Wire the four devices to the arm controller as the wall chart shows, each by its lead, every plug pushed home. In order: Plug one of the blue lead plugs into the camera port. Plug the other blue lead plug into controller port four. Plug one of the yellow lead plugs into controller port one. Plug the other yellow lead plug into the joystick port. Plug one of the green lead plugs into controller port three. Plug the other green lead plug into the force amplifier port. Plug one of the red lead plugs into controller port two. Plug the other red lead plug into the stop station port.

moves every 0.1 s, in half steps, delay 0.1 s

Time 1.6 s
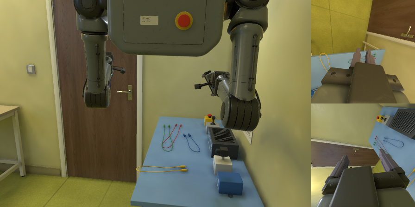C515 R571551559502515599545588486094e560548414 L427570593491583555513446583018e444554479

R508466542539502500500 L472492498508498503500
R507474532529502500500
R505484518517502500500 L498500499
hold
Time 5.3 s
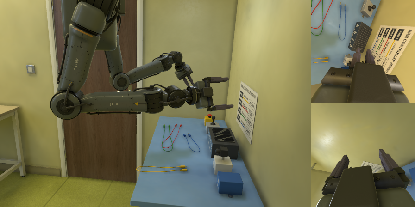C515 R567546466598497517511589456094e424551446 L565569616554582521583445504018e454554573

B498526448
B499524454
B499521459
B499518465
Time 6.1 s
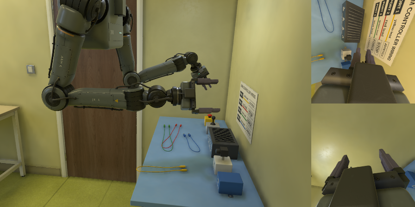C515 R555546455600497497502589455094e410551466 L583569603557582510582445487018e467554583

hold
hold
hold
hold
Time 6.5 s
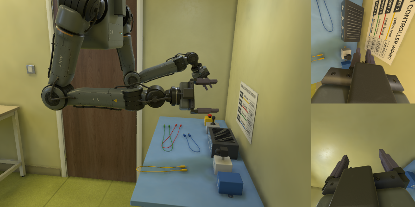C515 R555546455600497497502589455094e410551466 L582569603557582510582445487018e467554583

R500502500 L500502500
R500506500e500506500 L500506500e500506500
R500514500e500514500 L500514500e500514500
R500522500e500524500 L500522500e500524500
R500528500e500530500 L500528500e500530500
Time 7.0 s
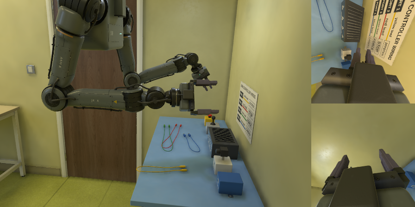C515 R555548455600497497502589455094e410553467 L583571603557582510582445487018e467557583

R500534500e500536500 L500536500e500536500
R500542500e500540500 L500542500e500540500
R500548500e500542500 L500548500e497542501
R500552500e500542500 L500552500e496542499
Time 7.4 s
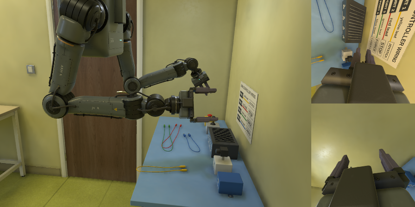C515 R555558455600497497502589455094e410562467 L583581603557582510582445487018e467566583

R500546500e500540500 L500546500e498542499
R500542500e500540500 L498542499e498542499
R500540500e500540500 L500540500e500540500
R500538500e500540500 L500538500e500540500
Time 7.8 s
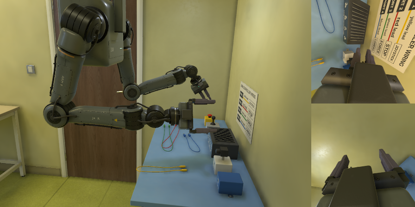C515 R555568455600497497502589455094e410571467 L582591603557582510582445487018e467575583

R500540500e500540500 L500538500e500540500
R500538500e500540500 L500538500e500540500
R500540500e500540500 L500542500e500540500
R500540500e500540500 L500540500e500540500
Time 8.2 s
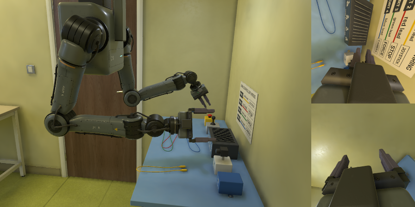C515 R555575455600497497502589455094e410580467 L583599603557582510582445487018e467583583

R500538500e500540500 L500538500e500540500
R500540500e500540500 L500540500e500540500
R500542500e500540500 L500540500e500540500
R500540500e500540500 L500540500e500540500
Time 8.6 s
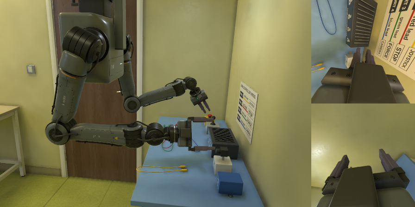C515 R555586455600497497502589455094e410589467 L583609603557582510582445487018e467592583

R500538500e500540500 L500538500e500540500
R500540500e500540500 L500542500e500540500
R500540500e500540500 L500540500e500540500
R500540500e500540500 L500538500e500540500
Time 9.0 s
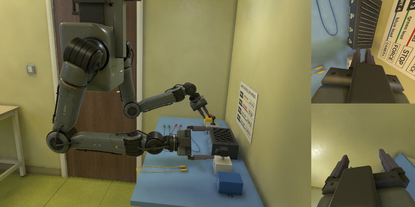C515 R555594455600497497502589455094e410597467 L582618603557582510582445487018e467601583

R500540500e500540500 L500540500e500540500
R500540500e500540500 L500540500e500540500
R500540500e500540500 L500540500e500540500
R500540500e500540500 L500540500e500540500
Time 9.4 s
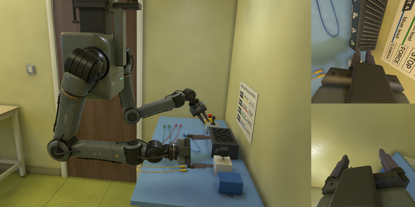C515 R555602455600497497502589455094e410606467 L583625603557582510582445487018e467610583

R500540500e500540500 L500540500e500540500
R500538500e500540500 L500538500e500540500
R500540500e500540500 L500540500e500540500
R500540500e500540500 L500540500e500540500
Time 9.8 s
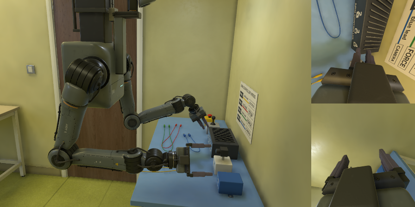C515 R555612455600497497502589455094e410615467 L583635603557582510582444487018e467619583

R500538500e500540500 L499540502e500540500
R500538500e500540500 L500538500e500540500
R500540500e500540500 L500540500e500540500
R500538500e500540500 L500538500e502540501
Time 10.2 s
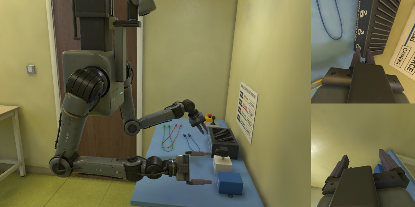C515 R555620455600497497502589455094e410624467 L583643603557582510582445487018e467628583

R500534500e500540500 L500532500e502540501
R500526500e500538500 L500524500e504536501
R500516500e500526500 L500518500e503524499
R500508500e500512500 L500510500e500512500
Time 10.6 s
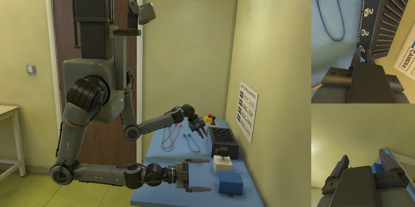C515 R555626455600497497502589455094e410632467 L582650603557582510582445487018e467635583

R500504500
hold
hold
L499502516
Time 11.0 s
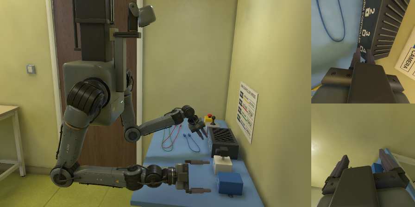C515 R555627455600497497502589455094e410632467 L582650603557582510582445487018e467635583

L496502534
L493504553500498500500
L490506571500496500500
L486506590504492505500
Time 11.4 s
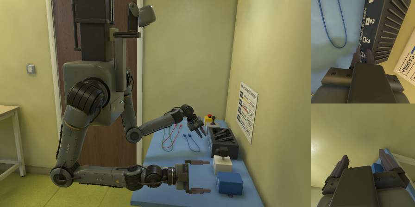C515 R555627455600497497502589455094e410632467 L581651614556582511582445488018e470635578

L483508602506490512500
L481510613509486518500
L481512613511484522500
L479514612514480529500
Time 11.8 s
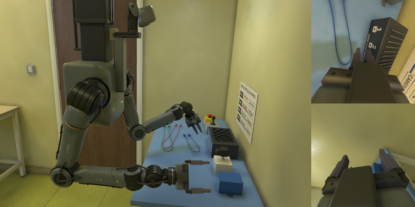C515 R555627455600497497502589455094e410632466 L577653638544587521590456494018e474633591

L476518609518478534500
L473520610522476539500
L473524606522474542500
L478524589520476541500
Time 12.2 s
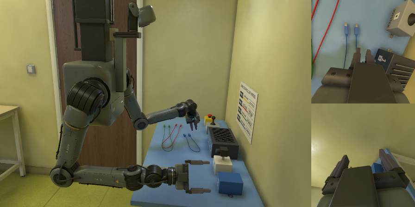C515 R555627455600497497502589455094e410632466 L572658662513591541598483506018e479624617

L481526567516480533500
L486530541511488520500
L492532519505494511500
L495522507504498505500
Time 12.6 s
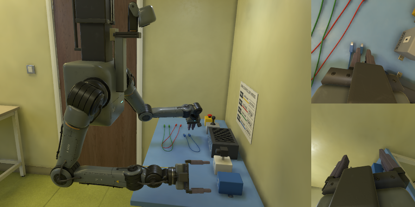C515 R555627455600497497502589455094e410632467 L569664673492587549599500516018e485616625

hold
hold
hold
L498500499502500487500
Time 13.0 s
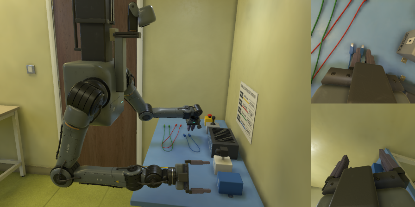C515 R555627455600497497502589455094e410632467 L569664673493586550599499516018e485616625

L496500499506500470500
L489508498508500457500
L487518498508500450500e410536486
L491532499506500460500e425526485
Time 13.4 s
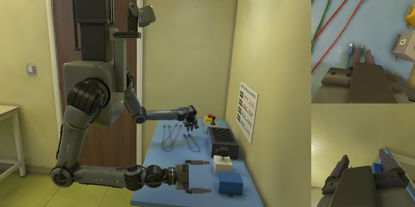C515 R555627455600497497502589455094e410632466 L567667672520582554593467515018e470623623

L496544499504500473500
L500538500502500487500
L500526500
L506512502
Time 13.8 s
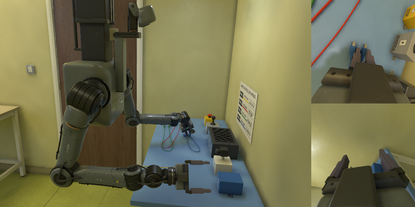C515 R555627455600497497502589455094e410632467 L567673672527579555590458515019e464625621

L509510501
L509510501499500504500
L507510500498500506500
L507510500496502512500
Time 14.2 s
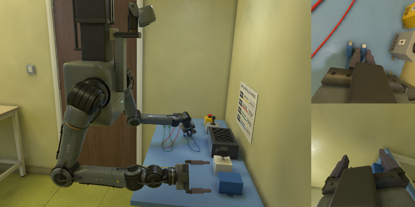C515 R555627455600497497502589455094e410632467 L570674673525580555591461515018e467625621

L510506500497502515493
L507506500498500511495
L507504500
hold
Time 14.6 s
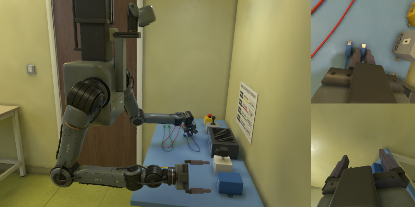C515 R555627455600497497502589455094e410632467 L570674673520582553593467516018e472623622

L503504499501500503500
L506504499497500515500
L508502498494502530495
L509504497494502537500
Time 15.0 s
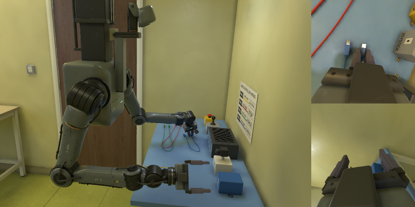C515 R555627455600497497502589455094e410632467 L571675673511585552596478516017e478621622

L505504496494500537500
L502508497493500527500
L501510496496500517493
L499510494500500507493
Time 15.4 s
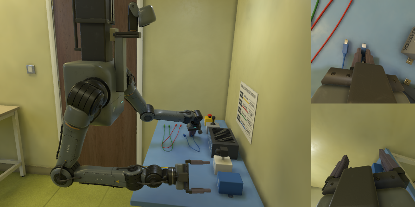C515 R555627455600497497502589455094e410632467 L572675673493587549599499516014e489616622

L499510494499500502493
hold
hold
L499494494
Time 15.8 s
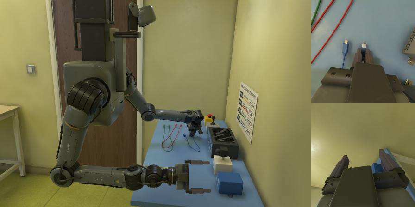C515 R555627456600497497502589455094e410632467 L572675673492587549599500516014e490615622

L498478489498504499500
L499456477495512497500
L502444462491522492500
L503448436487536486500
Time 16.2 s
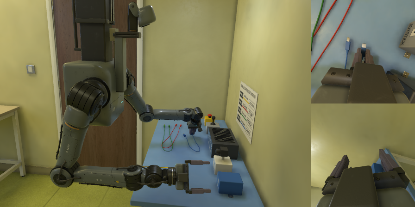C515 R555627455600497497502589455094e410632466 L573667667500589546600497507014e484619622

L499456414486548485500
L496464403489554485500
L498468401493554485500
L500474401495556487500
